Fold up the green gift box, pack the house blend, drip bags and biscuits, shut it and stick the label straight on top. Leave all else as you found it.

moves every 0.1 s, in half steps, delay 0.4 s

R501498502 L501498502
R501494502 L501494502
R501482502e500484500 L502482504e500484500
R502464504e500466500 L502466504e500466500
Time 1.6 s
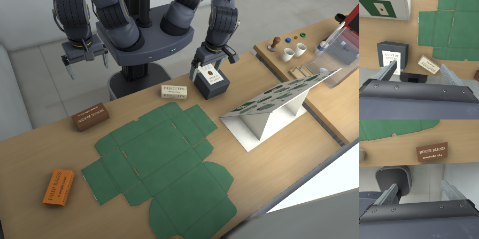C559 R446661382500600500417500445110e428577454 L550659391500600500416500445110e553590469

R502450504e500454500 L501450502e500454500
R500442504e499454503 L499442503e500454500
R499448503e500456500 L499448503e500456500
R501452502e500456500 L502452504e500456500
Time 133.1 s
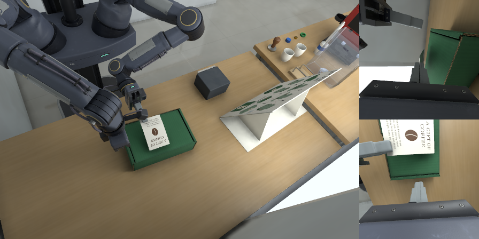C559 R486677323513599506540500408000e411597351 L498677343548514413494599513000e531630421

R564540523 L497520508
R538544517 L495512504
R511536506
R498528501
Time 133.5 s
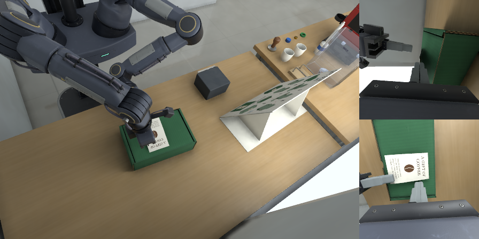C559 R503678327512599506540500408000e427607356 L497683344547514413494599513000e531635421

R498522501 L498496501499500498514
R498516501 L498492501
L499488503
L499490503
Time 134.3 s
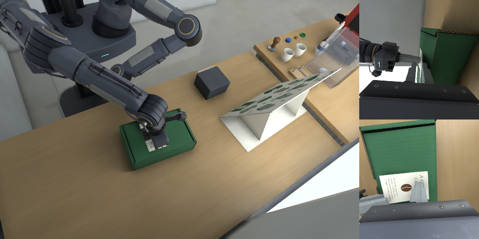C559 R510687330513599505540500408000e433615359 L497684345547514413495599513014e531634421

L478496551
L485498537
R497514503
L498498501
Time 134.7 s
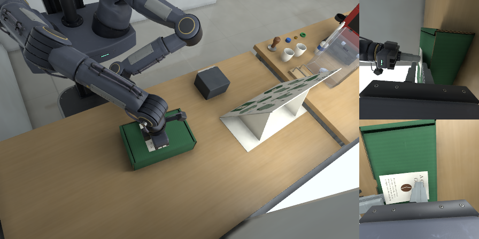C559 R510687330513599505540500408000e433615359 L495683349547514413495599513014e531636422

hold
hold
hold
hold
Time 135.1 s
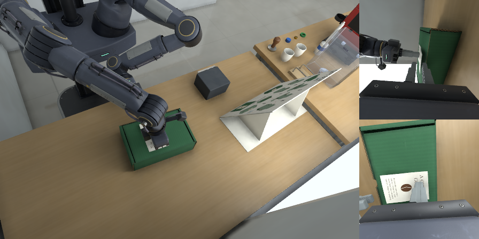C559 R510687330513599505540499408000e433614359 L493683355547514413495599513014e531637422

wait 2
R492488506496500515530 L529490518500500500540
R485466511490500526500 L560480533500500500540e542458558
R481464537492500521500 L572476541500500500540e547448574
R471482560 L562478539500500500540e539452570
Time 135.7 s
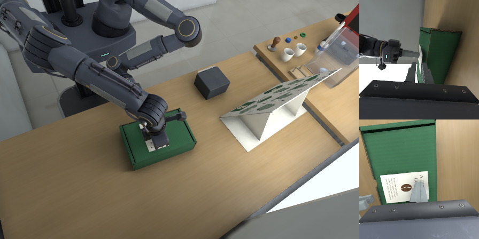C559 R510687330513599505540499408000e433614359 L493683355547514413495599513014e531637422

R467502564e461446484 L558480534500500500540e530452565
R479518542 L565476535e528442575
R490532517 L574476540e523438584
R496534506500500500500 L580476544e517432591
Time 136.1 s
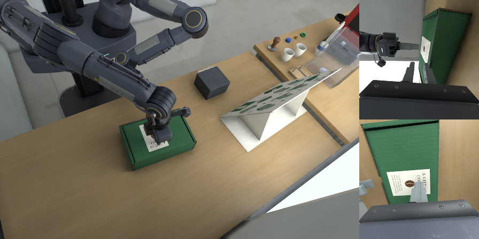C559 R508683334500600500540500408007e434608363 L504680361547514413495599513037e539628435

R497524503 L572478541e509438581
R496514502 L539486525
R496514502 L509496507
hold
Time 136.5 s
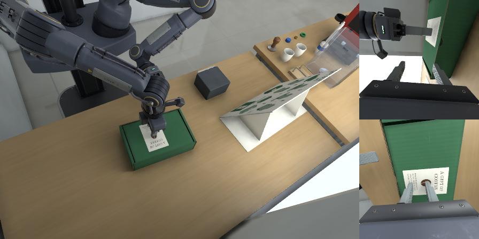C559 R504687341500600500540500408030e431606361 L518675369547514413494599513069e543615451

R496514502
hold
hold
R494486502
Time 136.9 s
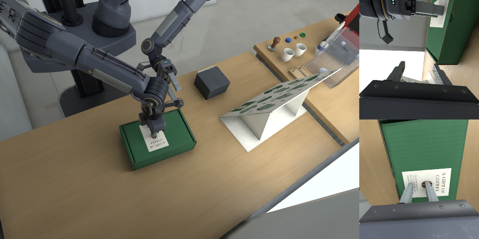C559 R504688341501600499540499408030e431605361 L525673373547514413495599513069e544611457

R490450502503500501540
R473422498
R448420501
R427436497
R416452497
R411460497
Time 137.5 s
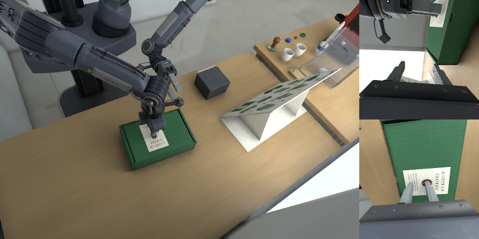C559 R503682341500600500540500408030e429600361 L526673373547514413494599513069e544611457

R414464498
R427468497
R443476498e450476495
R468486501
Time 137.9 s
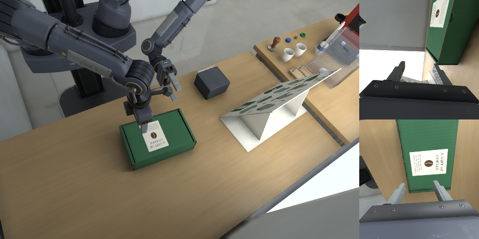C559 R488670341500600500540500408070e413586358 L525673373547514413495599513069e544611457

hold
hold
R498500501
L498498501
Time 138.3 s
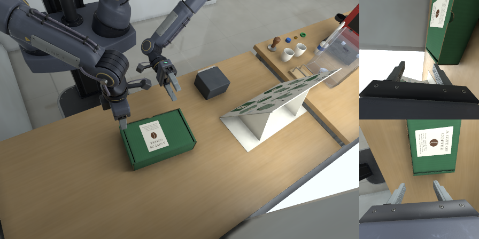C559 R475664340500600500540500408070e402580358 L525673373547514413495599513069e544611457

hold
hold
hold
hold
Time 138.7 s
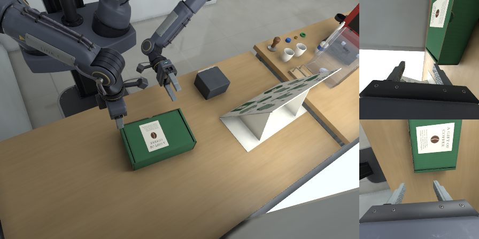C559 R474664340500600500540500408070e402580358 L525673373547514413495599513069e544611457

hold
hold
hold
hold
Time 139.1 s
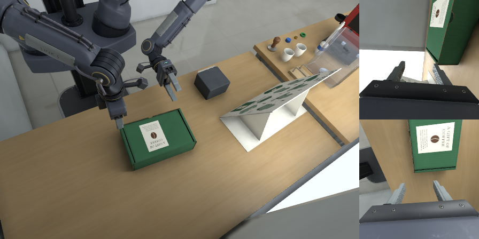C559 R474664340500600500540500408070e402580358 L525673373547514413495599513069e544611457

hold
hold
hold
hold
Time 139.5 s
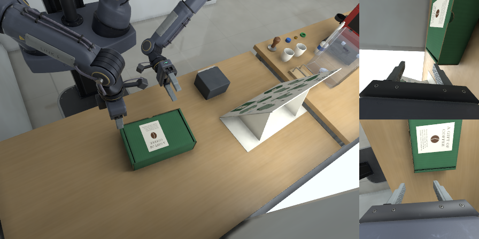C559 R474664340500600500540500408070e402580358 L525673373547514413495599513069e544611457

done
